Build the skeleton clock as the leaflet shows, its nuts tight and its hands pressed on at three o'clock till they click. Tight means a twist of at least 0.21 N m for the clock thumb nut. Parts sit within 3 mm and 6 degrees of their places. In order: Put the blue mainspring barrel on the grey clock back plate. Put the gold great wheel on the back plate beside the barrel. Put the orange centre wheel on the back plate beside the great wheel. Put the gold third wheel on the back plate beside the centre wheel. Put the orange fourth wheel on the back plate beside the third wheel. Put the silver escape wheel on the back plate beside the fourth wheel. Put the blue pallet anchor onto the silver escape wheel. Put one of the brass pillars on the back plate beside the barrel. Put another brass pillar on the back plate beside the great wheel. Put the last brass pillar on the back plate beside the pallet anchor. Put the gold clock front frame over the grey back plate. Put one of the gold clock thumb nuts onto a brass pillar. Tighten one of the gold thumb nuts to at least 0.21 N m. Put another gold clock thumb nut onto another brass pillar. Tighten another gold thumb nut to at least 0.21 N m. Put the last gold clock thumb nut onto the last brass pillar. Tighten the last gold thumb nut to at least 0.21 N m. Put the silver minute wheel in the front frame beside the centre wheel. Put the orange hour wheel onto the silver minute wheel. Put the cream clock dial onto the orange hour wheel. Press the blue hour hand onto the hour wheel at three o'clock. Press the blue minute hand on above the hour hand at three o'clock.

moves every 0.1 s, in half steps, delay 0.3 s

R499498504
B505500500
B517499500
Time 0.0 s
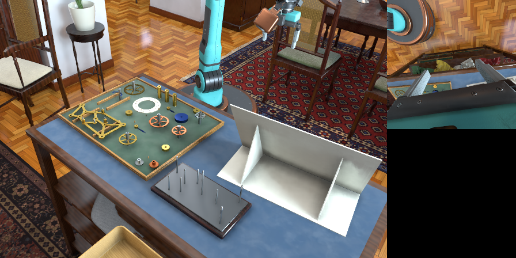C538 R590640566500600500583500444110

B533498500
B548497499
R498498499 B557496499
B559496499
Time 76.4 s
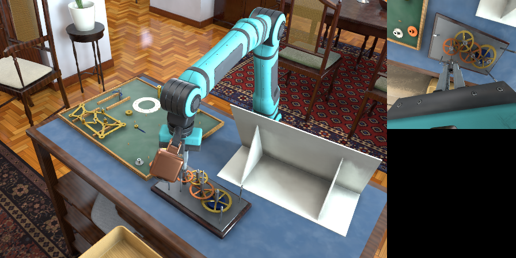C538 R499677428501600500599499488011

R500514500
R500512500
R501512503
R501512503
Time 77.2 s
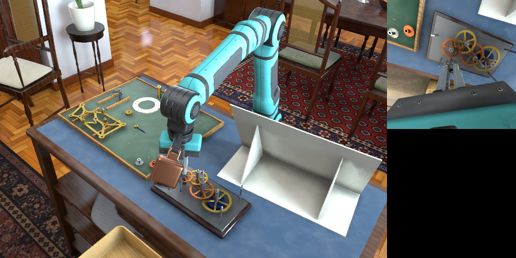C538 R499682428501600500599499488011

R499512502
R499512502
R499514502
R501514503
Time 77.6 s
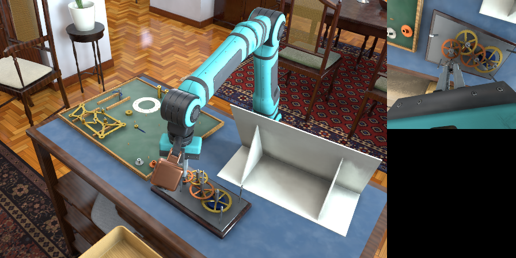C538 R499684428501600500599499488011

R501514503
R501512503
R500512500
R499514502
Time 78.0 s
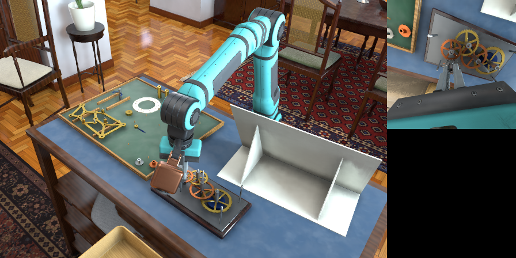C538 R499687428501600500599499488011

R499514502
R501514503
R501510503
R499508502
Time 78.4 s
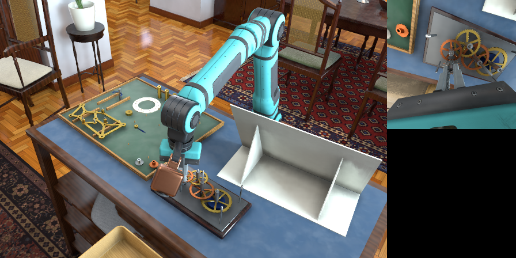C538 R499689428501600500599499488011

hold
R499502502
hold
hold
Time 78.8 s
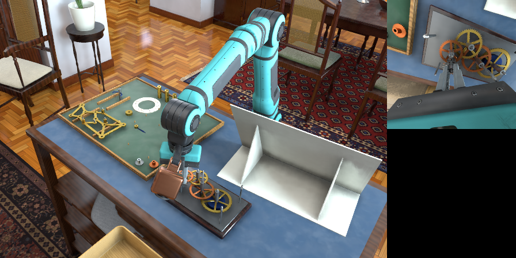C538 R499692428501600500599499488011

R499498502
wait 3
R501498503500500500514
R501498503500500500509
hold
hold
R500492500
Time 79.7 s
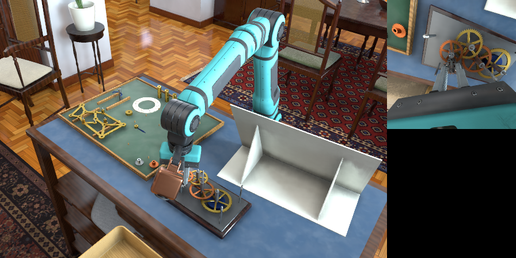C538 R499692428501600500599499487024

R500476500499500502500
R499456504
R496430511499504502500
R488418528499512502500
R474426554499526502500
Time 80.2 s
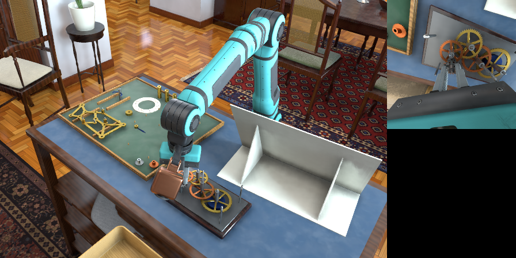C538 R499691428501600500599499487020

R461442579500538500500
R451464599500546500500
R447482606500548500504
R444494608500550500500
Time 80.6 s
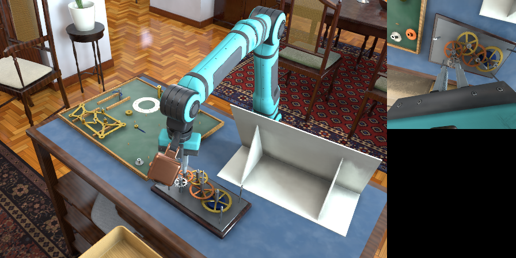C538 R498680431500600500598500483020

R444500608500550500500
R446502608500550500500
R446502608500550500500
R446502610500550500500
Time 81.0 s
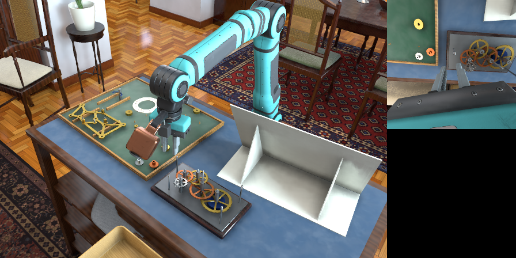C538 R490676446500600500591500458024

R446502610502550501503
R446502610502550501500
R446504608502550501500
R446502608501550503497
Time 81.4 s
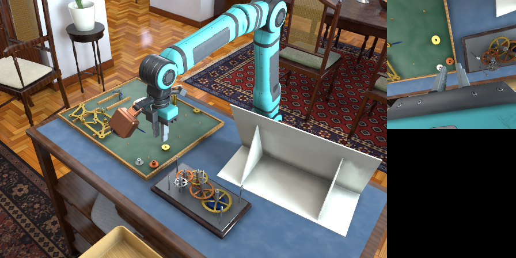C538 R480677465500600499574499433024

R446502608501550503500
R446502608502550501500
R444504608500550500500
R446504608500552500500
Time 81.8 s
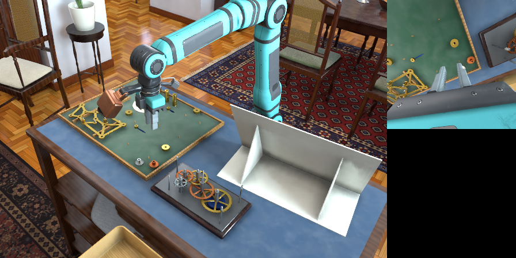C538 R472678480500600499556499417024

R446502608500550500500
R446502608502550501504
R446502608502550501500
R446504608502550501500
